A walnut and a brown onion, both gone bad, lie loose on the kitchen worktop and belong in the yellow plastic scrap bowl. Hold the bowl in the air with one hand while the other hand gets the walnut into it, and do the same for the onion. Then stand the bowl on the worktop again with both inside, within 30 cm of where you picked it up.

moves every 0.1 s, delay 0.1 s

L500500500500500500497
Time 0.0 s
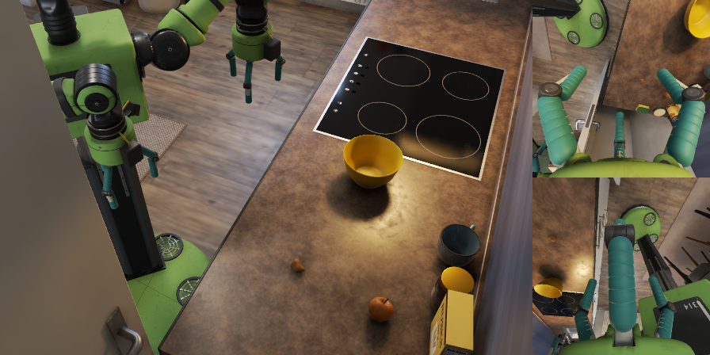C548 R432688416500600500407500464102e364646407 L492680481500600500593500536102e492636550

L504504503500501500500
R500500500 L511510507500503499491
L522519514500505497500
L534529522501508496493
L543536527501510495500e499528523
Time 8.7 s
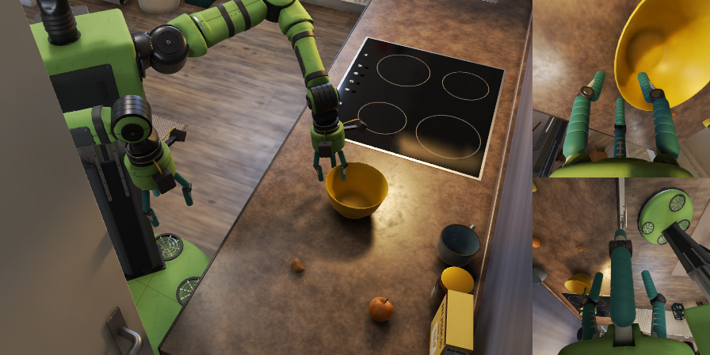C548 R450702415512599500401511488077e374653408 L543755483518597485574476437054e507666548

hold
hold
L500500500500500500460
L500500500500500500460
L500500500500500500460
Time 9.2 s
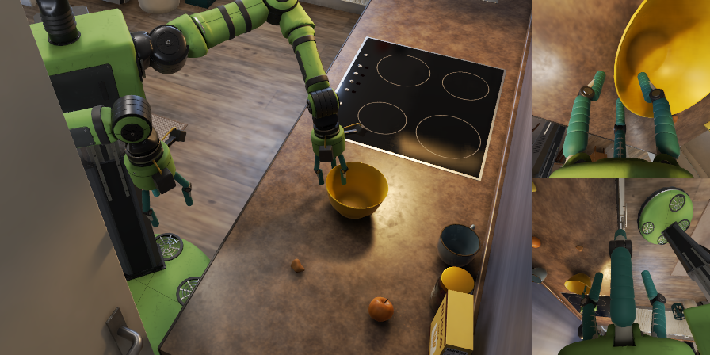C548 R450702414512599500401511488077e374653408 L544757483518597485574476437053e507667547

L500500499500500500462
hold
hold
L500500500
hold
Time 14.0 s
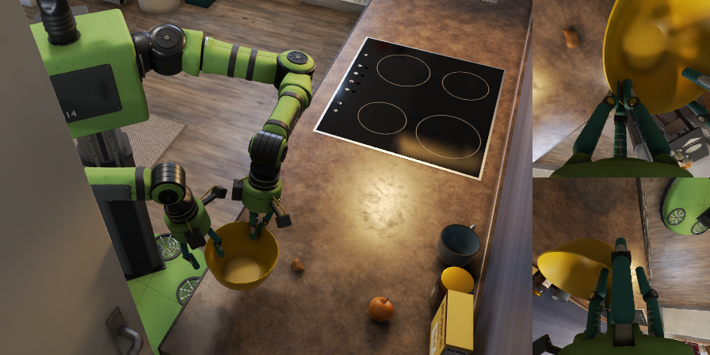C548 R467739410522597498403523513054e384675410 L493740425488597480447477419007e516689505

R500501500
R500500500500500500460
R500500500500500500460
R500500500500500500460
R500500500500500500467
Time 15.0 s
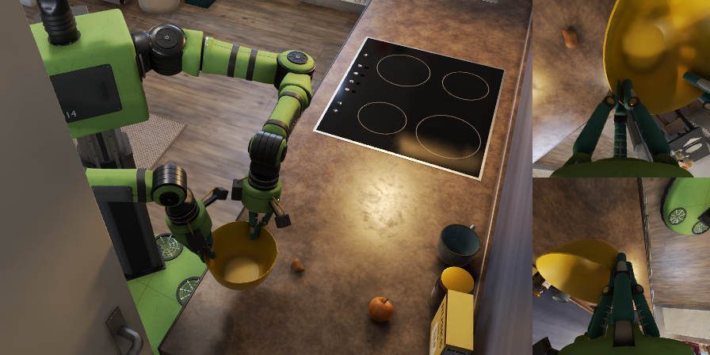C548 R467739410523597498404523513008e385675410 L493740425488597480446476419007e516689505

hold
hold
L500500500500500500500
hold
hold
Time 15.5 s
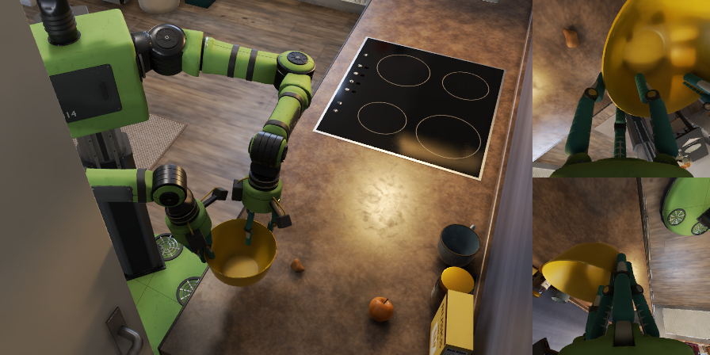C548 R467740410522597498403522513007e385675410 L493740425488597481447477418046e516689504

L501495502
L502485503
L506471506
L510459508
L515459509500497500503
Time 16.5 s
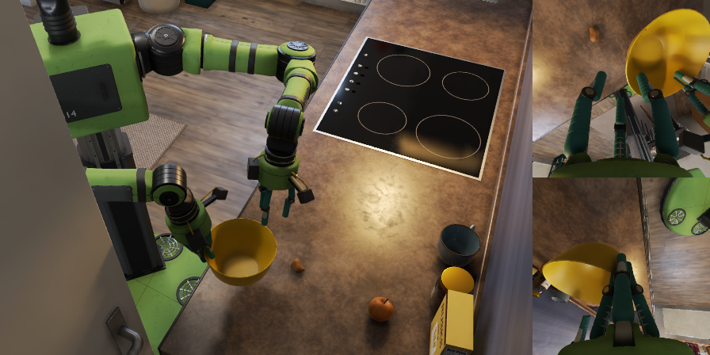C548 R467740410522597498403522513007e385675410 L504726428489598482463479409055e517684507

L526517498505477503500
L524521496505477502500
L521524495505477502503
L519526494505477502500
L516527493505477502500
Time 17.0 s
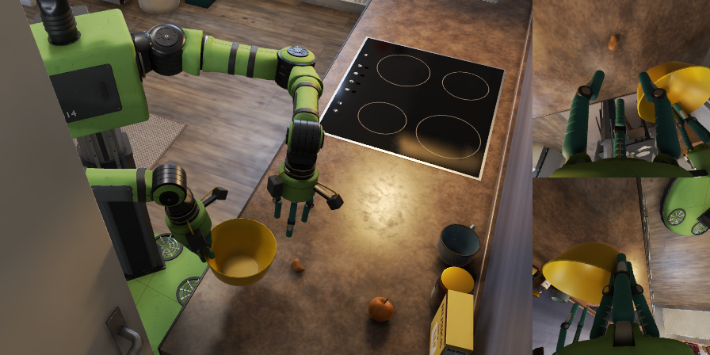C548 R467740410522597498403522513007e385675410 L514735427491599486496486401058e516687504

L514528493505477502500
L512529494505476502504
L511530494505476502500
L509530494505477502500
L506531495505478502500e496508488
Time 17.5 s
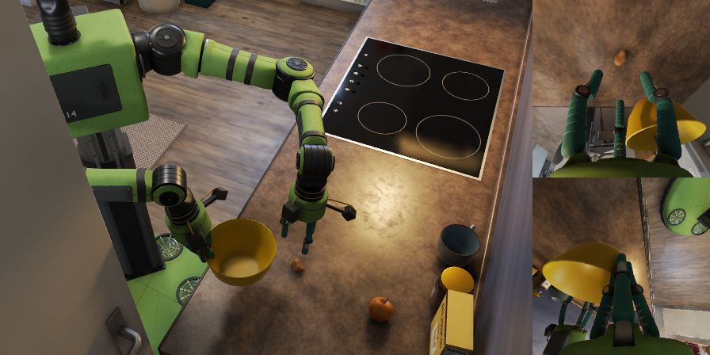C548 R467740410522597498403522513007e385675410 L519745424491599490526493404062e515690500

L503528496504479502500
L501524497503482502500
L500518499502487501500
L500510500501492501500
hold
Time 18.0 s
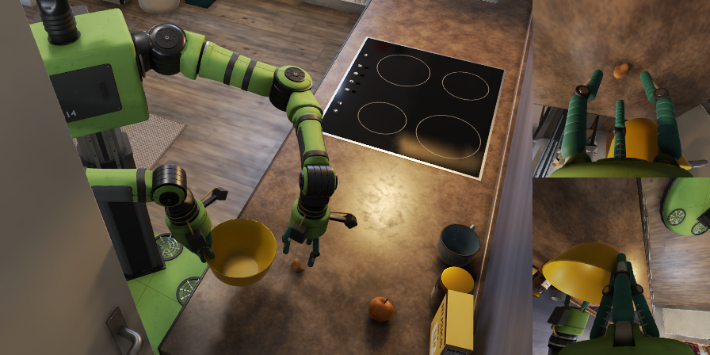C548 R467740410522597498403522513007e385675410 L520756423490599493550499414062e514694496

hold
L499500500500500500500
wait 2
L500500500
L500504499
L499512498
L498520498500500501497
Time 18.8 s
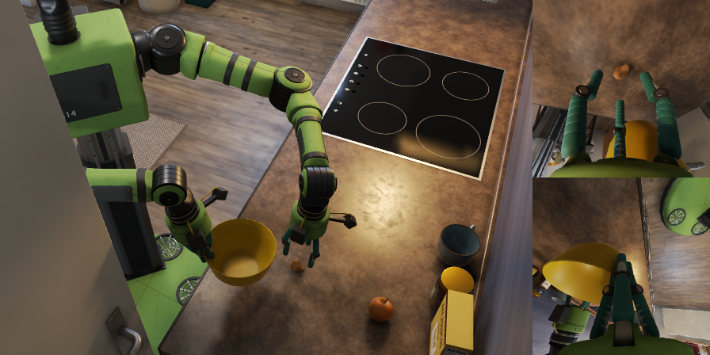C548 R467740410522597498403522513007e385675410 L520757423490599493552499415062e513694495

L498525497
L498525498500500500495
L498523498
L498520499500500500497
L498516499
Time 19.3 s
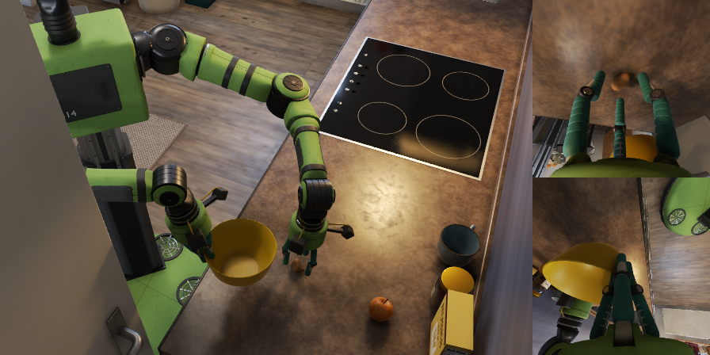C548 R467740410522597498403522513007e385675410 L519765422490599494552500414055e512698494

L499511499
hold
L500505500
hold
L500505500500500500460
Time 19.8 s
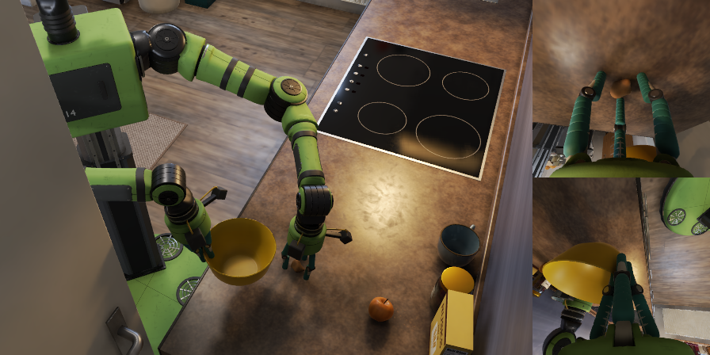C548 R467739410522597498403523513007e385675410 L519769421490599494552500415052e511699492

L500505500500500500460
L499505499499500501460
L497504496499501501468
R501501498500500500500
hold
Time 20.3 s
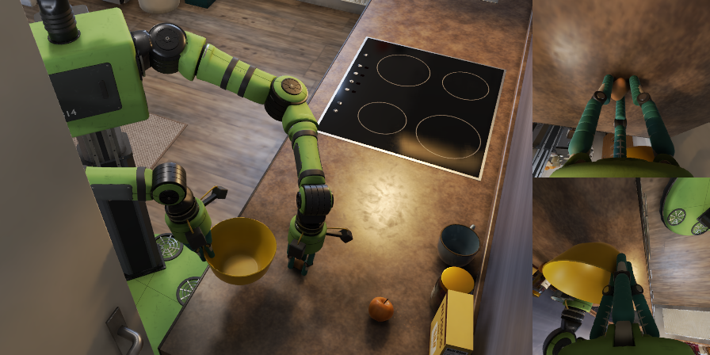C548 R467739411522597498403522513007e385675410 L519769422490599494552500415029e511699493

hold
L498504497
R500500498
hold
hold
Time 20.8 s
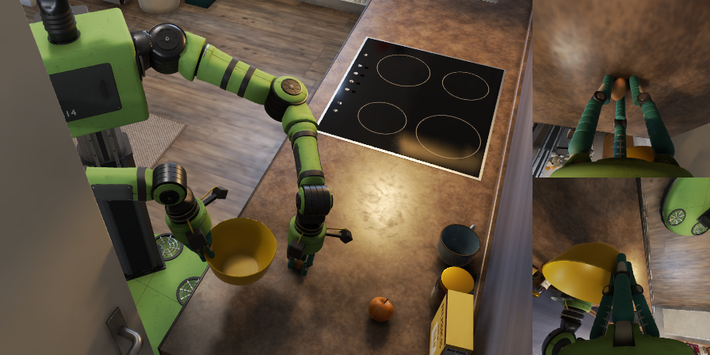C548 R467739411522597497403522513007e385675410 L519769422491599495552500414029e511699493

hold
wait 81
L499497497
L500489497
L501478499499499501500
L503467501500499501500
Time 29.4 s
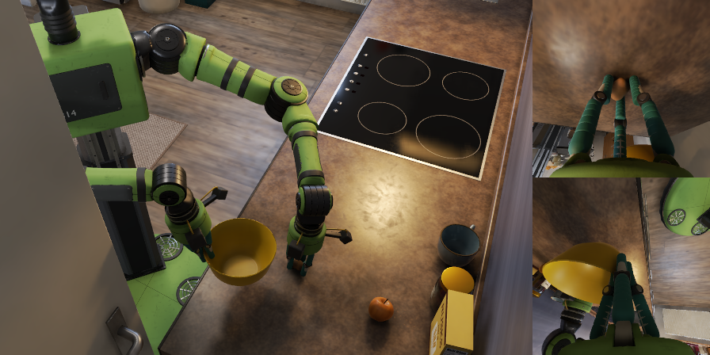C548 R467740410522597498403522513007e385675410 L519768421490599494551500414029e511699493

L503455502500499501500
L502446502500499501500
L500438500500499501500
L496434499501499502500e505474498
L487433495501499502500e503475492
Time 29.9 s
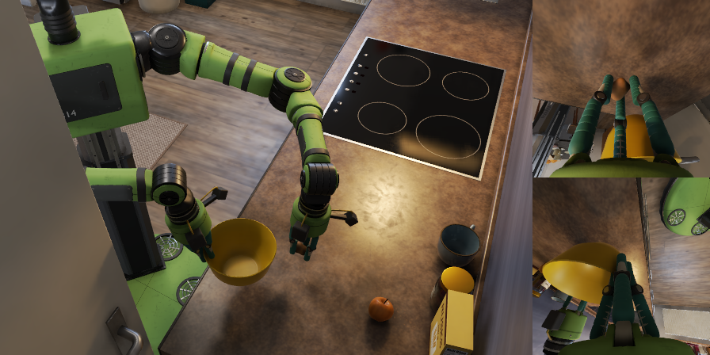C548 R467739410522597498403522513007e385675410 L520750422489599493553500415029e514693495

L477437492
L461451487501499501500
L449469483501498501500
L443493480
L444513480501499501500
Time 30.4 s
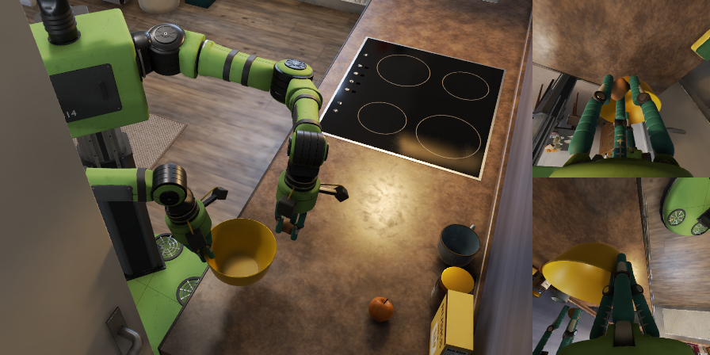C548 R467739410522597498403522513007e385675410 L509727418488599494554502416029e514685490

L455530484
L468541489
L481544494
L488542497
L493536498
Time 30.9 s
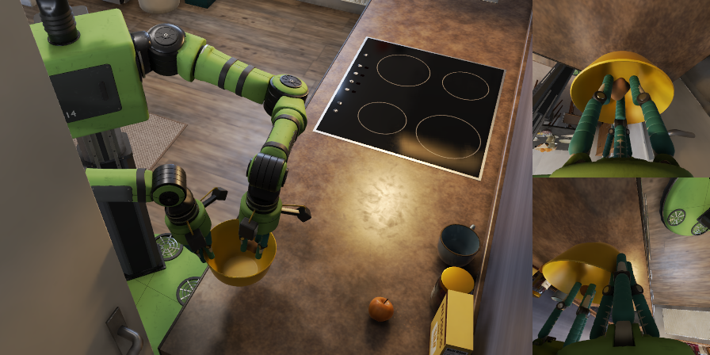C548 R467740410522597498403522513007e385675410 L492737412487599495555503417029e510691483

L495530498
R500500500 L497523498
L498518499
L499511500
L499506501
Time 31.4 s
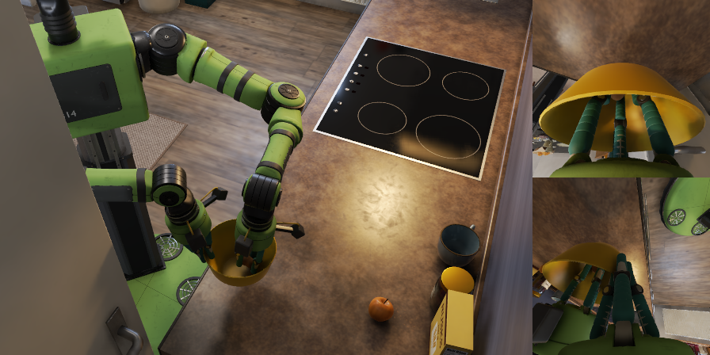C548 R467740410522597498403522513007e385675410 L489750411487599495555503417029e509697483

hold
hold
hold
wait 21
L500500500500500500510
hold
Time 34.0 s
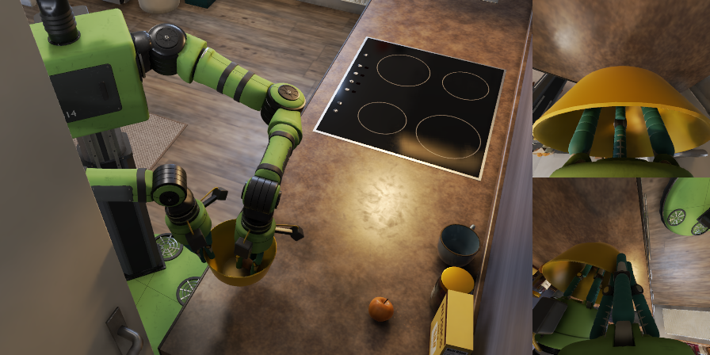C548 R467740410522597498403522513007e385675410 L489751411487599495555503417029e509697484

hold
hold
L501499500
L502490501
L504479501e504487501
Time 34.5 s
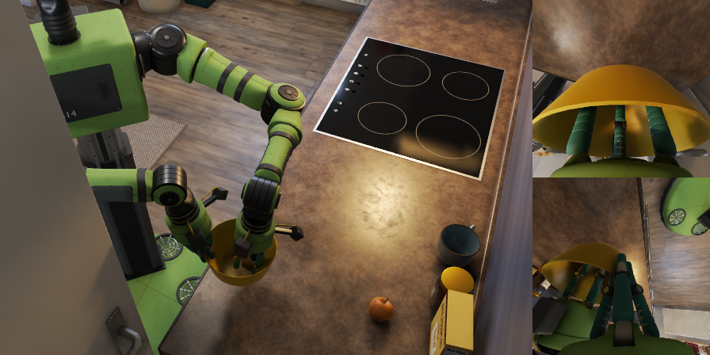C548 R467740410522597498403523513007e385675410 L489751411487599495555503417038e509697483

L506462502e505481500
L508450503
L514442501
L521443500499499500519
L531454496497496497500
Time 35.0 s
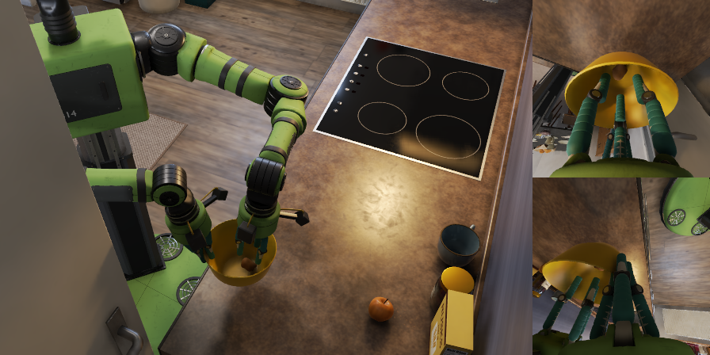C548 R467740410522597498403522513007e385675410 L492736412487599494555503417039e511690484

L541469493494492493525
L552487490491489489500
L562501490488487486507
L567513491487486485500
L568521493486486484506
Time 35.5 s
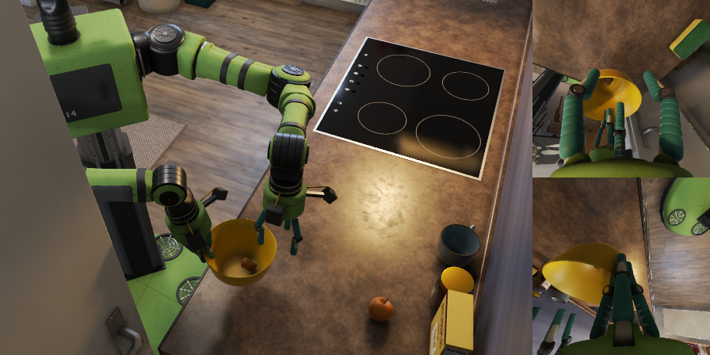C548 R467740410522597498403522513007e385675410 L509724409498599484564489424073e512685486

L567527493486486484500
L565530494486486484507
L563533492486486484500
L560536491486486485500e500513507
L552537488487487486500
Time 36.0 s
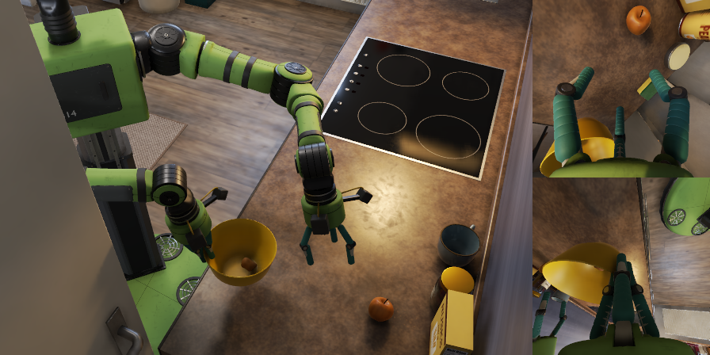C548 R467740410522597498403522513007e385675410 L537734405523592468572462442086e514689493

L542536487489488487500
L529530487491491489500
L518524489493493492500
L509514493
hold
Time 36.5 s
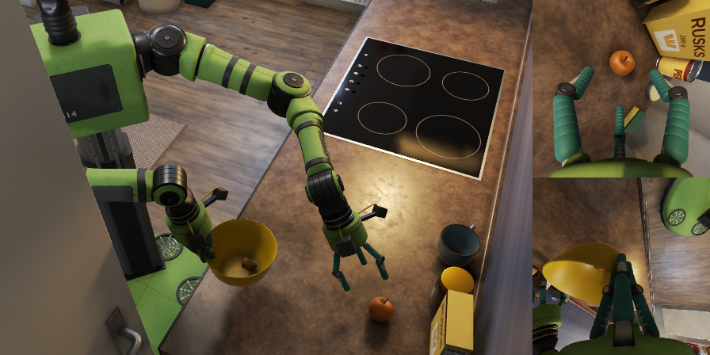C548 R467740410522597498403522513007e385675410 L553748400543581461572443461086e512695491

hold
hold
hold
hold
hold
L505510495
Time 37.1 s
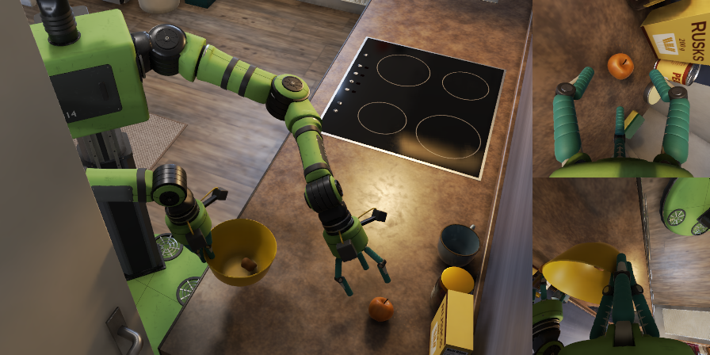C548 R467740410522597498403522513007e385675410 L554749400545579460571440463086e512696491

L510521491
L515530487
L517534485500500499496
L518531485
L516527486500500499495
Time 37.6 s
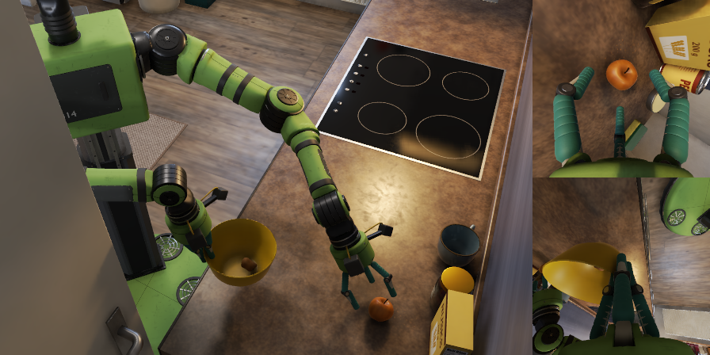C548 R467740410522597498403522513007e385675410 L559759395545580460572441463083e508699484

L513521489
L509516492
L506509495
L503504498
hold
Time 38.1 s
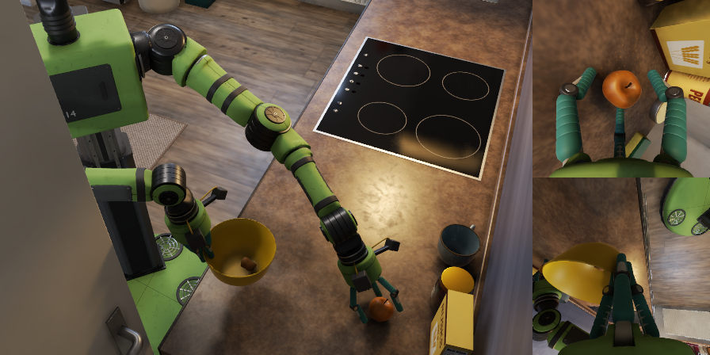C548 R466739410522597498403523513007e385675410 L563766392546580460571440463081e501702471

L503504498500500500460
L502504498499500500460
L502504498499501500460
L501503498499501500460
L501501500500500500510
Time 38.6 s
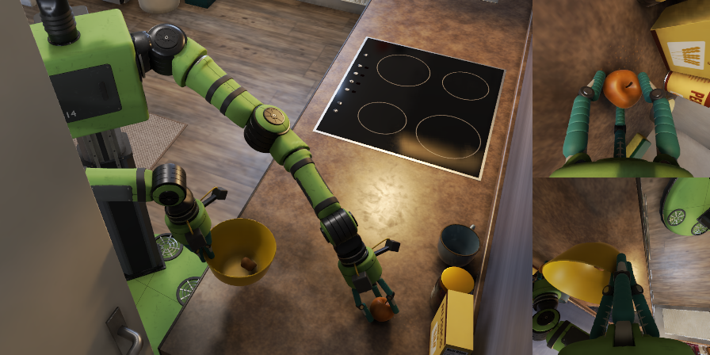C548 R467740410522597498403522513007e385675410 L563766391546580461571441463054e500702470

hold
hold
hold
R500500500
L500501501501501500500
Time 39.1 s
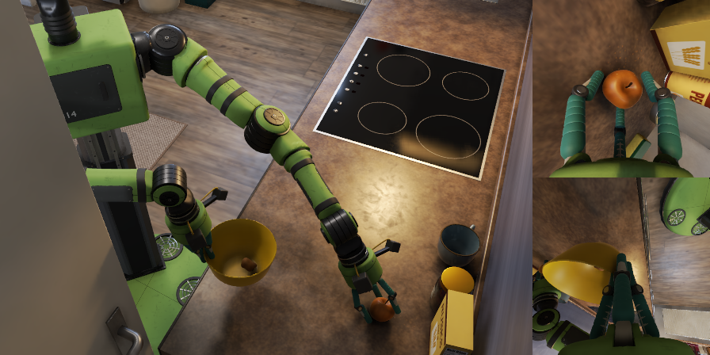C548 R467740410522597498403522513007e385675410 L564766391546580461571441463064e500702470

L500500501503505498500
L500500500505509496500
L501499500505509495500
L501500500504507496500
L501500500502504498460
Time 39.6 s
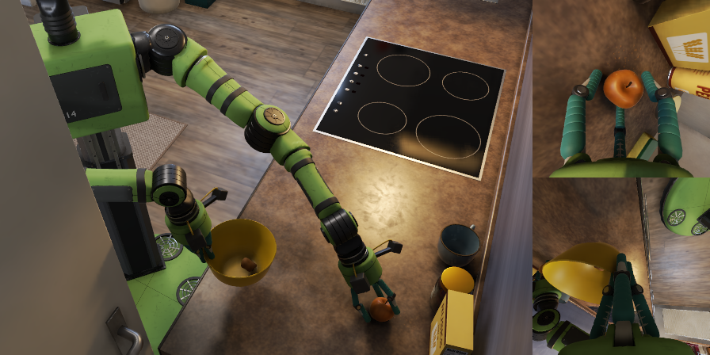C548 R467740410522597498403522513007e385675410 L564766392546580461566440454065e500702470

L500500499501502499460
L499499499500501500460
L499501500500500500490
L500501500500500500490
L500501500500500500490
hold
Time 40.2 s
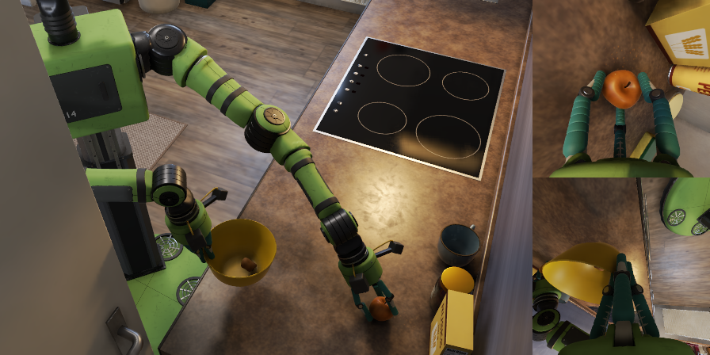C548 R467740410522597498403522513007e385675410 L564766391546580461563440452054e500702470

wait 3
R506499506501499500500 L496495502501500502500
R511498512501498499500 L491488504502499504500
R514497516501497499500 L485479506502499507500
R514497516501497498500 L481472508503498509500
R509497511 L474464510504498512500
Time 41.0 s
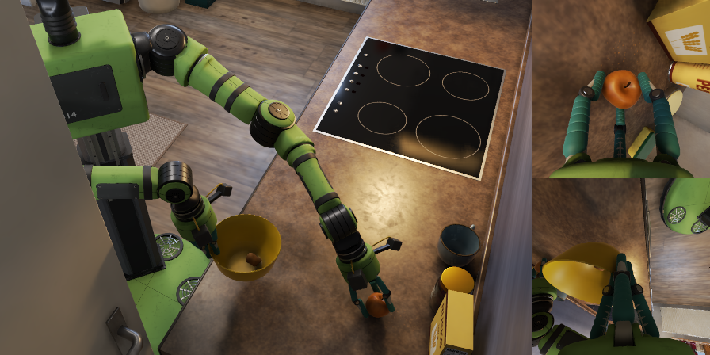C548 R470739413523597499403523511007e387675412 L560763393542583463567444451054e503701474

L468456511505498515500
R501499502 L462450513505498517500
L459446514506497519500
L456445516506497520500
L453444518507497521500
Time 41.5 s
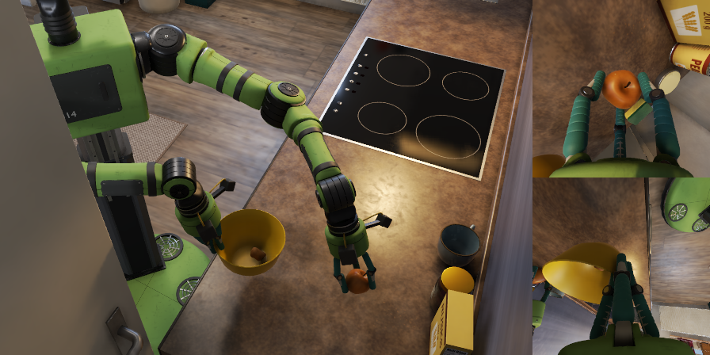C548 R472739415524597500403524510007e389676413 L547744398525592470579463451054e509694481

L449446519507497521500e506477506
L445449520507497521500
L441456522507497521500
L437465524507497521500
L434478525507497521500
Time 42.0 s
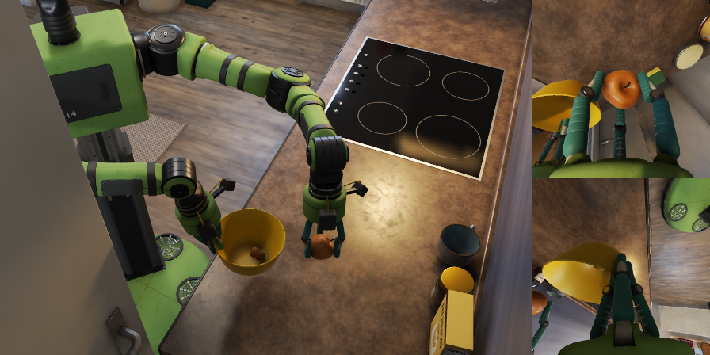C548 R472739416524597500403524510007e389675413 L523722407496598480588494453054e512685485

L433491525507497521500
L436506522507498519500
L442516517506498517500
L452528512504499512500
L461535506502499507500
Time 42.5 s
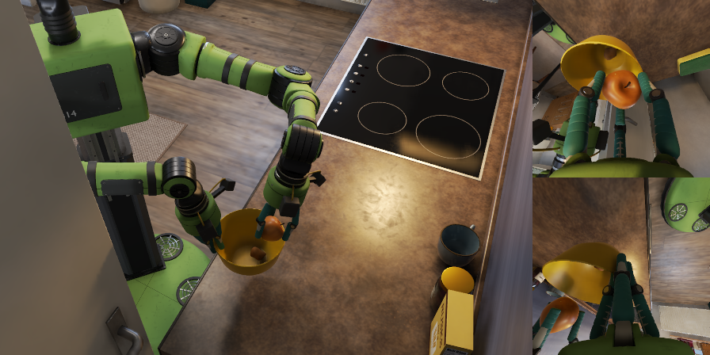C548 R472739416524597500403524510007e389675413 L500723415474596488588518456054e513688489

L471538502
L480537499e498513502
L486532497e498510501
L490528497
L492523497
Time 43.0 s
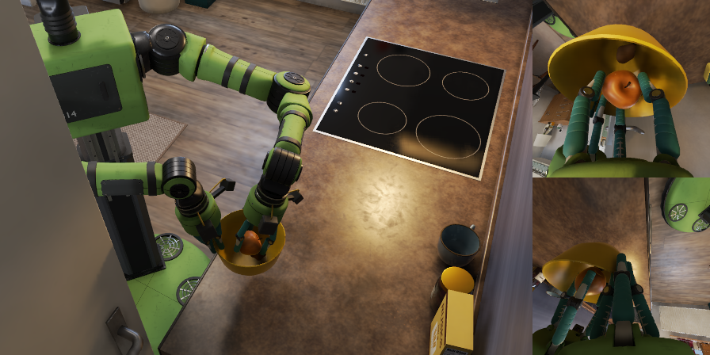C548 R472739416524597500403524510007e389675413 L490738416471595489588522457054e513694491

L494518498
L496511499
hold
hold
hold
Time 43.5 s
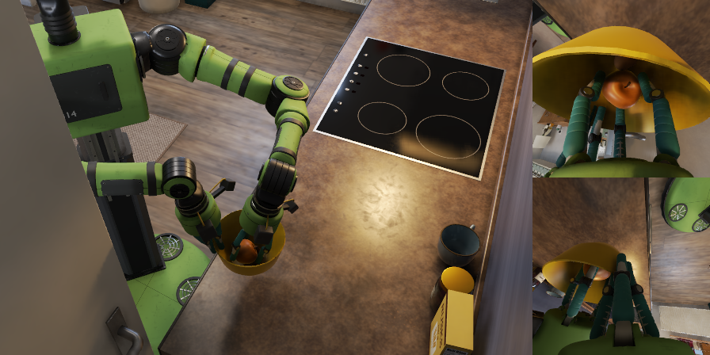C548 R472739416524597500403524510007e389675413 L488744415470595489588522457054e512697491

L500500500500500500510
hold
hold
hold
L500498500
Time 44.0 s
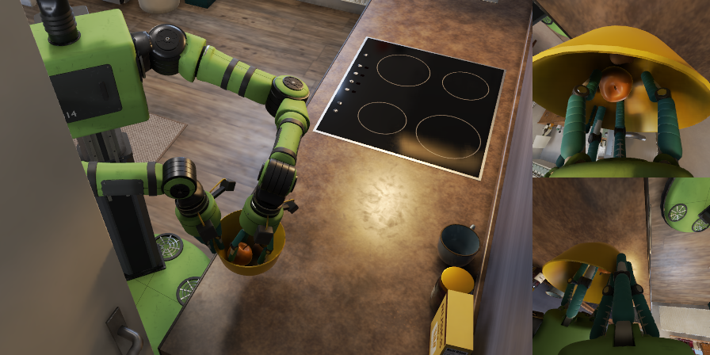C548 R472739416524597500403523510007e389675413 L488744415470595489588522457064e512697491

L502491501
L506482502
L510468504
L514458507
L519451511
